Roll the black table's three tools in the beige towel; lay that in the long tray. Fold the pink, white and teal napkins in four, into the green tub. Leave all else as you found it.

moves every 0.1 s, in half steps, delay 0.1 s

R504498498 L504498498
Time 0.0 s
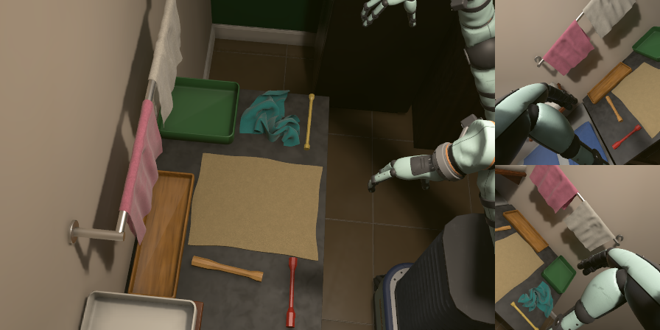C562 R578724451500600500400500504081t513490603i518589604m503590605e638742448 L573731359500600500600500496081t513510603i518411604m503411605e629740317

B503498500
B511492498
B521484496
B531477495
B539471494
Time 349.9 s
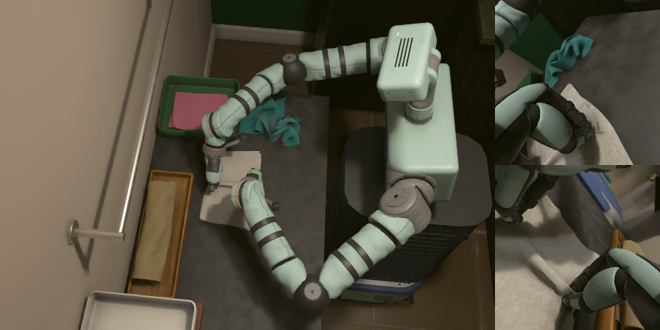C562 R480865421492600499488499401000t512529605i515541605m506541606e537823495 L509862418498600504488504401000t512470602i518463603m504463603e543824332

Lt500502502i500495502m500496502
Lt500498501i500497501
L499498502t500497501
Lt500496500
L501498503t500496500
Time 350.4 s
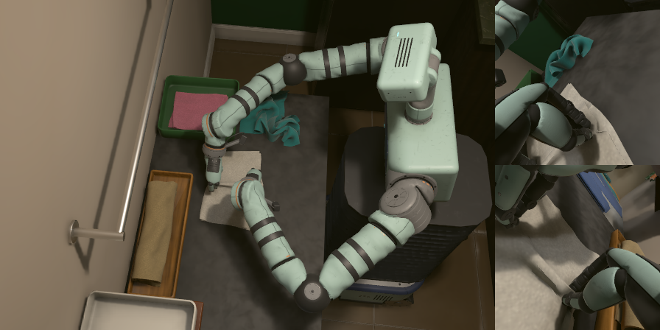C562 R480865421492600499488499401000t512529605i515541605m506541606e537823495 L509862418498600504488504401000t512470604i517459605m504459605e543824332

Lt500496500
Lt500496500
Lt500496500
Lt501498500i500502500
Lt501502500i500498501m500497501
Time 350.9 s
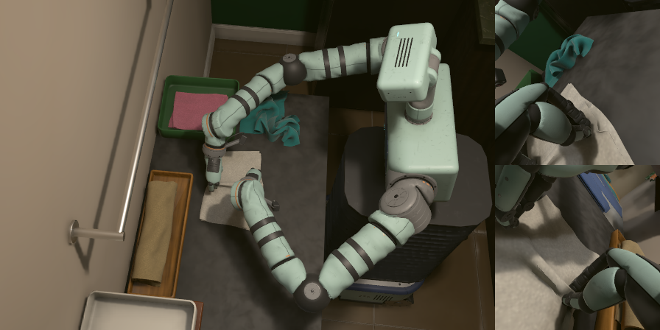C562 R480865421492600499488499401000t512529605i515541605m506541606e537823495 L509862418498600504488504401000t512467605i518458605m504459605e543824332

Lt500511500i501486502m500488501
L501498503498500499500t500519500i501478500m500478501
L499498502t500519500i500480500m500478500
Li500486498
L500498500498500499500m500494499
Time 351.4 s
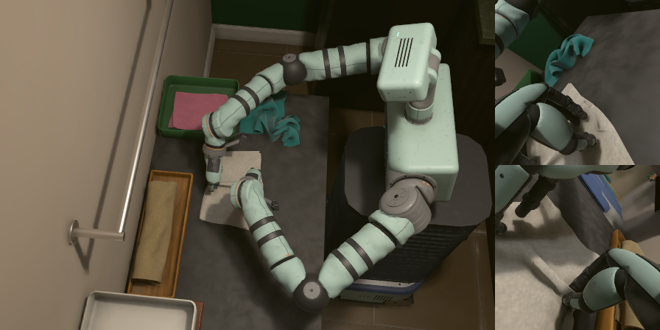C562 R480865421492600499488499401000t512529605i515541605m506541606e537823495 L509862418499600503488503401029t513482605i518441607m504440606e543824333

Li500497499
hold
L501498503
L499498502498500499500
hold
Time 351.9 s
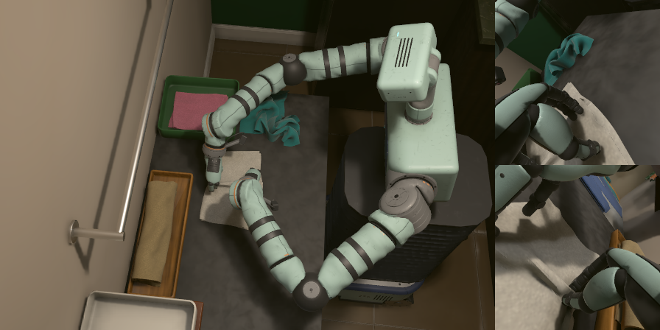C562 R480865421492600499488499401000t512529605i515541605m506541606e537823495 L509862418499600502488502401042t513488605i518434605m504434605e542824333

hold
hold
L502498501498500499500
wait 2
L501500503
L501504503
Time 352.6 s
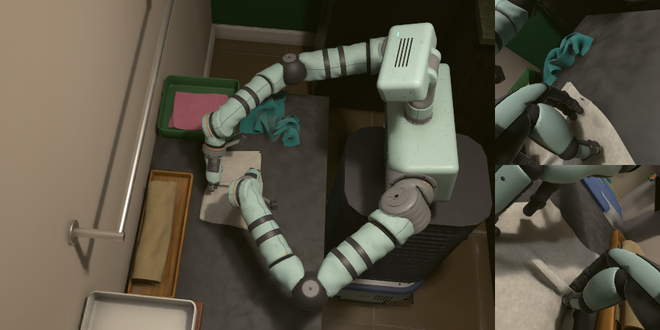C562 R480865421492600499488499401000t512529605i515541605m506541606e537823495 L509863418500600501488501401042t513488605i518434605m504434605e542824333

L500508500
L500508500
L502508501
L501508503
L501504503
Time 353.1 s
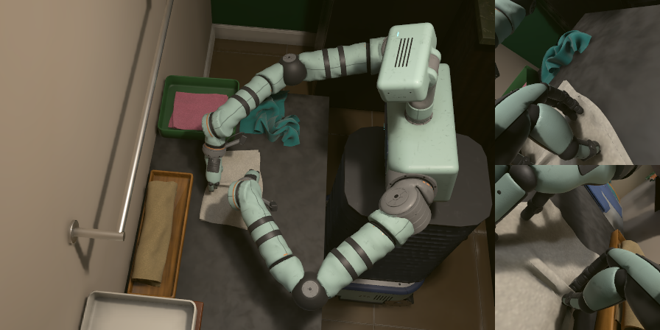C562 R480865421492600499488499401000t512529605i515541605m506541606e537823495 L508865418500600501488501401042t513488605i518434605m504434605e542825334

L502504501
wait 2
Lt500494500i500505500m500505500
hold
Li500505500m500505500
Lt500494500i500505500m500505500
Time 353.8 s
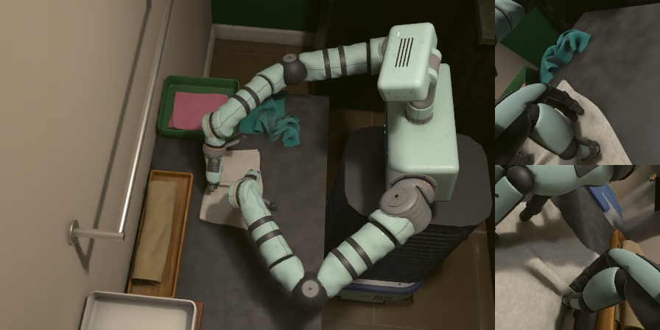C562 R480865421492600499488498401000t512529605i515541605m506541606e537823495 L508865418500600501488501401038t512487605i518437605m504437605e542825334

Li500505500m500505500
L501506503i500505500m500505500
Lt501494500i500506500m500505500
Li500506500m500505500
Lt501493500i500506500m500505500
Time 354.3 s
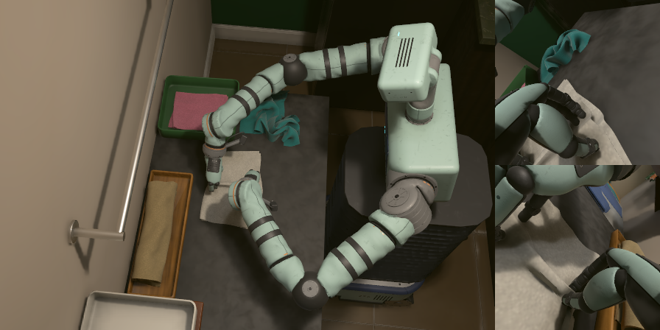C562 R481865421492600499488499401000t512529605i515541605m506541606e537823495 L508865418500600501488501401029t512485605i518443606m504444605e542825334

Lt500493500i500506500m500505500
Lt500492500i500506500m500505500
Lt500492500i500507500m500505500
L502506501497500501500t500492499i500507499m500505500
Lt501491499i500507499m500505500
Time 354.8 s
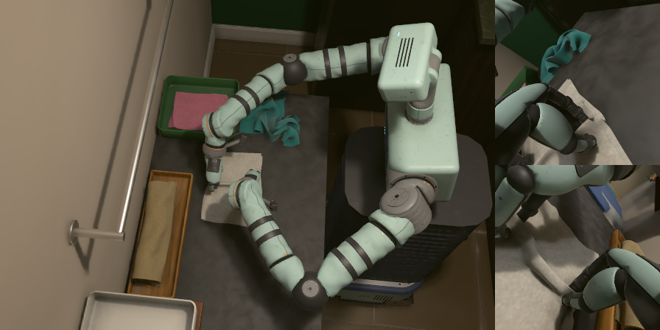C562 R481865421492600499488498401000t512529605i515541605m506541606e537823495 L508865418500600501488501401015t512479605i518451606m504452605e542825334

Lt501491499i500506499m500505500
Lm500505500
Lt501498500i500505499m500506500
Lt501495499i499502500m500502499
Lt501488497i499506498m500503498
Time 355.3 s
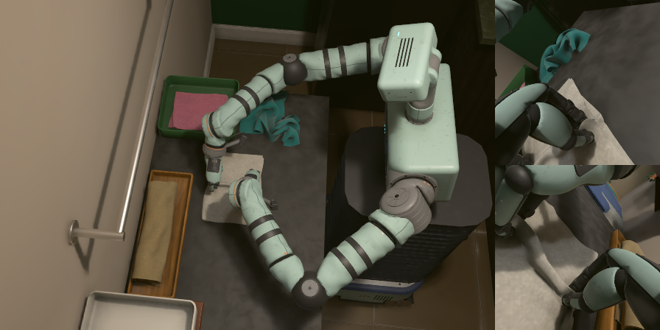C562 R481865421492600499488498401000t512529605i515541605m506541606e537823495 L508865418499600500488500401005t512475605i518457606m504457606e542825334

Lt502480494i498509496m500505497
Lt502477492i498511495m500507496
hold
Lm501506497
L499506502t503481493
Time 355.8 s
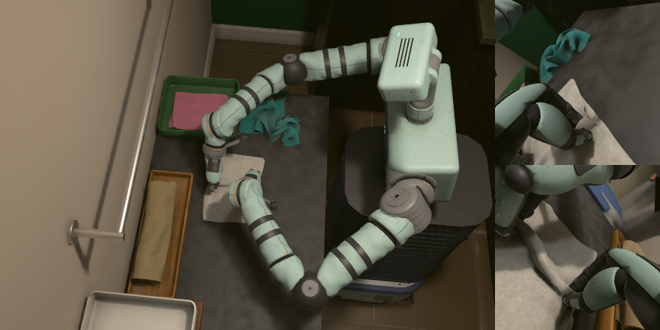C562 R481865421492600499488499401000t512529605i515541605m506541606e537823495 L509865418500600500488500401000t511471605i514458605m503459605e542825334

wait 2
R502500504 L502500501
R502492504 L502494501
R501484503m498493496 L502484501
R503474502 L502474501503500499500
R506468501 L503472502
R506470501499500502500 L503472502502500501500
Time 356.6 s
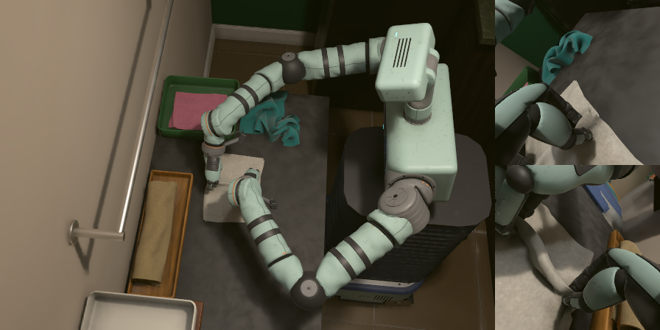C562 R480863422493600500488499401000t512529605i514541605m503540605e536822496 L508863418500600501488501401000t512471605i514458605m503459605e542823334

R503472502498502503500 L503472502501502503500
R502472501 L503472502501502503500
R503472499500500504500 L502472504502500504500
R504472498 L504472505
R504472498500500504500 L504472505502500501500
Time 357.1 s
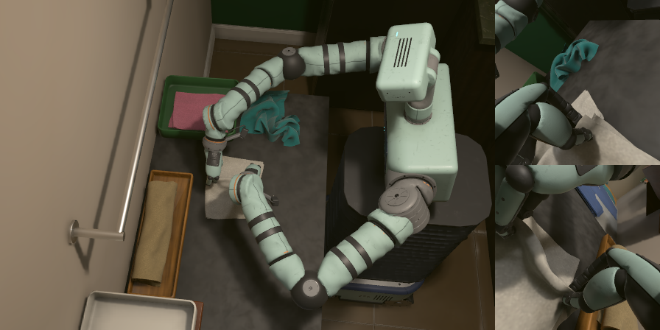C562 R480855421490599499487498401000t512529605i514541605m502539605e536818497 L508855418498600502487502401000t512471605i514458605m503459605e542820333

R503472499500500504500 L501472505502500504500
R502472501498500503500 L501472505
R502472501498500503500 L504472505501500503500
R503472502500500504500 L504472505501500503500
R503472502500500504500e499480502 L502474504501500503500
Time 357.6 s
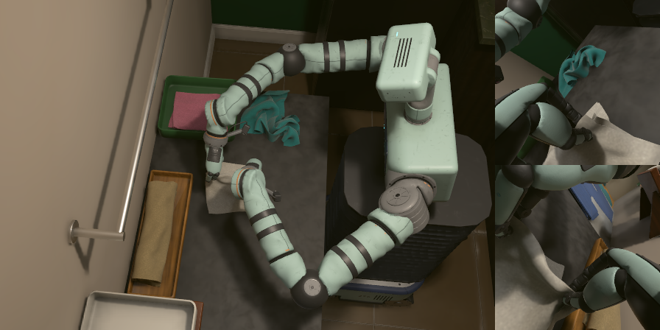C562 R480848420486599498487497401000t512529605i514541605m502540605e535815498 L508848419495600504487503401000t512471605i514458605m503459605e541816333

R503472502500500504500e497480501 L501472503501498503500
R502472501501498505500 L501472503501498503500
R501472503501498505500 L501472503500498504500
R500472504 L500472504
R501472505500500504500 L501472505501500503500
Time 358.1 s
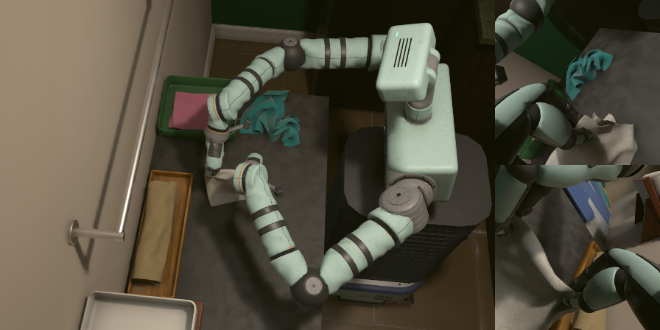C562 R480841420481598499488497401000t512529605i514541605m502539605e535810499 L508841419492600504489503401000t512471605i514458605m503459605e541813333

R501472505499498506500 L500472507502500504500
R499472506500498507500 L498472508501498505500
R495474509500500507500 L494476510500498504500
R496476511500500507500 L495478513500498504500
R494478515500498507500 L494478515500498504500
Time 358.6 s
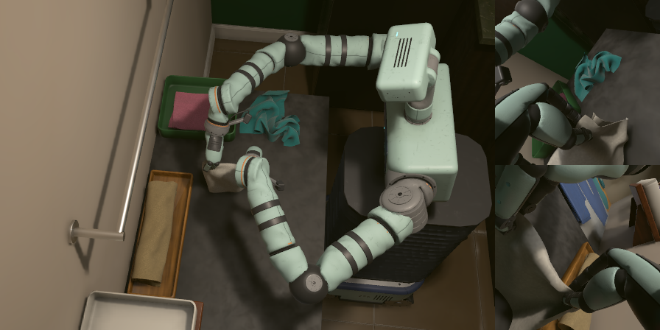C562 R479834422476597499489496401000t512529605i514541605m502539605e535807500 L507834421489599505490504401000t512471605i514458605m503459605e540809334

R494482515501498505500 L494480515500498504500
R495486513501500505500 L494484515
R497488510500500504500 L496488511501500503500
R498490508 L498490508
R501494505501500503500
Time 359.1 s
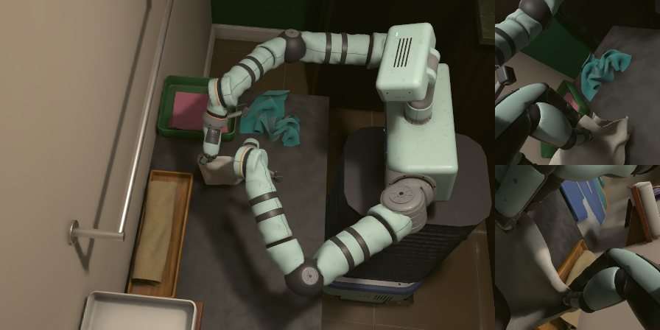C562 R476830425471596499491496401000t512529605i514541605m502539605e535805502 L504830424485599505491503401000t512471605i514458605m503459605e537807337

hold
R503498502500500500500
hold
hold
hold
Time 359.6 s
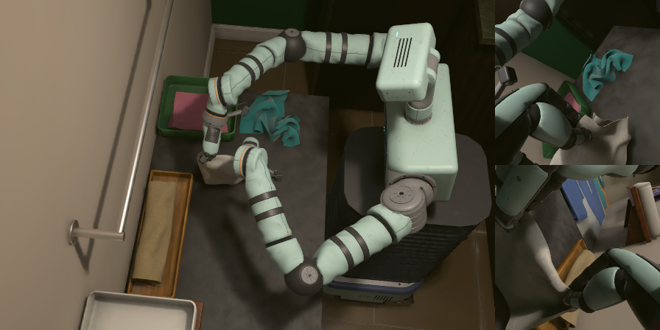C562 R476830425471596500491497401000t512529605i514541605m502539605e535805502 L504830425485599505491504401000t512471605i514458605m503459605e537807337

hold
hold
hold
hold
hold
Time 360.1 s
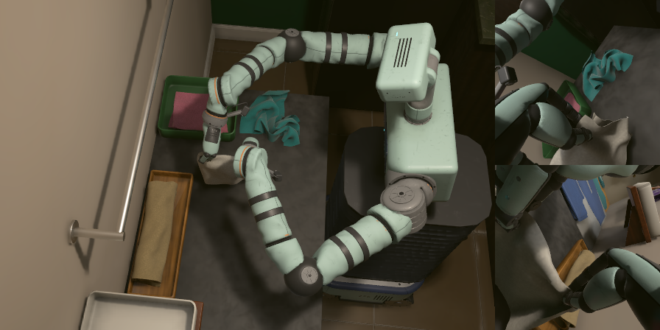C562 R476830425471596500491497400000t512529605i514541605m502539605e535805502 L504830425485599505491504401000t512471605i514458605m503459605e537807337

hold
R497496505 L496498507
R489496510501500503500 L491498511501498503500
R481498517500500504500 L484496516500498504500
R479498520500500504500 L479496520
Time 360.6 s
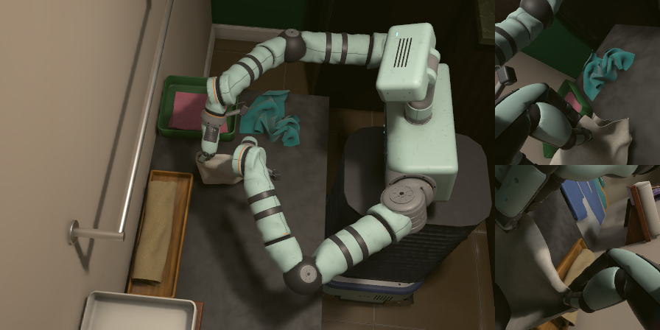C562 R474830426470595500491497400000t512529605i514541605m502539605e535805502 L503830426484599505491504400000t511471605i514458605m503459605e536807338

R478498522501498505500 L480496523500500504500
R477496524500498507500 L480496523
R480496523500500507500 L480498523501498505500
R480496523500500507500 L480498526
R480496526 L482496527500498504500
